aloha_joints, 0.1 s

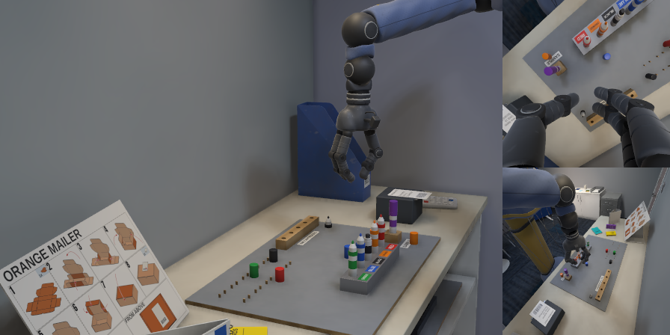R joints 101 71 -113 115 -75 -2 100, 624 -496 202, 3 2 -100, 85 53 3, 24, tips 0 -24 176, 15 23 178, -15 22 178. Torso joints 887. Base. Camera 586 1161 603, 18 -96 -23, -98 -18 -3
[1.765, 1.238, -1.971, 2.000, -1.316, -0.042, 1.753, 0.16, 0.000, -0.024, 0.176, 0.015, 0.023, 0.178, -0.015, 0.022, 0.178, 0.887, 0.000, 0.000, 0.000]

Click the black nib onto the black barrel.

[1.784, 1.224, -2.034, 1.890, -1.268, -0.007, 1.343, 0.16, 0.000, -0.024, 0.176, 0.015, 0.023, 0.178, -0.015, 0.023, 0.179, 0.885, 0.000, 0.000, 0.000]
